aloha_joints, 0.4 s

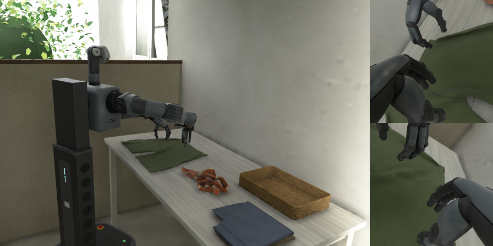R joints 14 89 -33 118 85 -38 -8, 511 -323 896, -2 -1 -100, 77 64 -2, 50, tips 17 13 124, 27 80 125, 6 80 125, -16 81 121. L joints 43 19 -58 104 37 -68 18, 490 -139 900, 0 0 -100, -51 86 0, 49, tips 17 -14 124, 27 -80 124, 6 -80 125, -16 -80 121. Torso joints 666. Base. Camera -1034 -1388 1548, 79 55 -27, 58 -81 4
[0.758, 0.333, -1.015, 1.818, 0.652, -1.194, 0.314, 0.51, 0.017, -0.014, 0.124, 0.027, -0.080, 0.124, 0.006, -0.080, 0.125, -0.016, -0.080, 0.121, 0.249, 1.550, -0.568, 2.067, 1.490, -0.664, -0.146, 0.52, 0.017, 0.013, 0.124, 0.027, 0.080, 0.125, 0.006, 0.080, 0.125, -0.016, 0.081, 0.121, 0.666, 0.000, 0.000, 0.000]

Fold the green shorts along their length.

[0.749, 0.263, -1.111, 1.899, 0.613, -1.230, 0.330, 0.52, 0.017, -0.014, 0.124, 0.026, -0.080, 0.124, 0.006, -0.080, 0.125, -0.015, -0.080, 0.121, 0.280, 1.521, -0.541, 1.948, 1.646, -0.728, -0.353, 0.52, 0.017, 0.014, 0.124, 0.026, 0.080, 0.125, 0.006, 0.080, 0.125, -0.016, 0.080, 0.121, 0.666, 0.000, 0.000, 0.000]
